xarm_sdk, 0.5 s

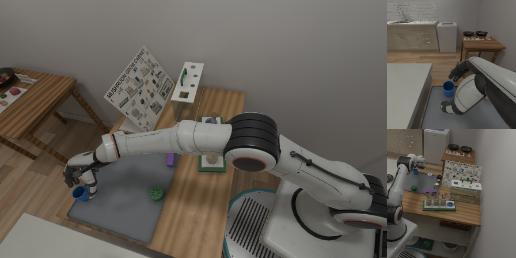R 832 404 117, -3 57 -82, 100 5 0, 79, tips 21 16 177, 33 117 178, 9 117 178, -14 57 94, -30 56 84. Base. Camera 341 312 791, 34 -46 -82, -83 -55 -4
arm.set_servo_cartesian([832.5, 403.9, 117.3, -179.7, -34.8, 92.5])
arm.set_gripper_position(496)
arm.move_thumb(20.9, 16.0, 176.8)
arm.move_index(33.3, 116.7, 178.4)
arm.move_middle(9.2, 116.8, 178.3)
arm.move_ring(-14.0, 57.0, 93.6)
arm.move_little(-30.1, 55.7, 84.2)
base.move(0.0, 0.0, 0.0)

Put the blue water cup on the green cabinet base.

arm.set_servo_cartesian([869.5, 423.3, 94.3, -179.7, -34.8, 92.6])
arm.set_gripper_position(425)
arm.move_thumb(21.1, 19.6, 176.8)
arm.move_index(33.3, 114.6, 178.4)
arm.move_middle(9.2, 113.9, 178.4)
arm.move_ring(-15.0, 56.9, 93.6)
arm.move_little(-30.1, 55.7, 85.2)
